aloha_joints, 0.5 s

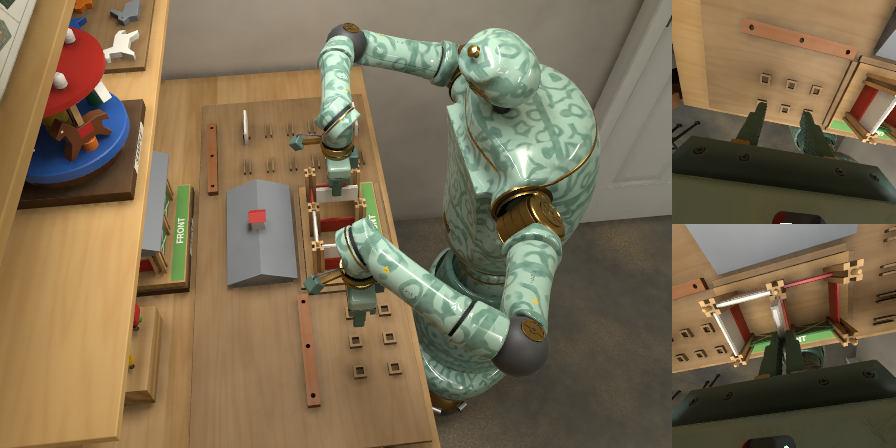R joints 117 9 -86 93 -114 116 47, 445 23 190, 1 1 -100, -1 -100 -1, 7. L joints 136 66 -107 111 151 -123 87, 442 338 205, 1 0 -100, -1 -100 0, 46. Torso joints 259. Base. Camera 540 874 1193, -7 -60 -80, -99 11 0
[2.380, 1.152, -1.872, 1.938, 2.629, -2.145, 1.510, 0.42, 2.039, 0.158, -1.504, 1.619, -1.984, 2.031, 0.813, 0.06, 0.259, 0.000, 0.000, 0.000]

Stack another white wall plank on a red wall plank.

[2.380, 1.152, -1.872, 1.938, 2.629, -2.145, 1.511, 0.42, 2.017, 0.162, -1.511, 1.635, -1.996, 2.013, 0.831, 0.00, 0.259, 0.000, 0.000, 0.000]
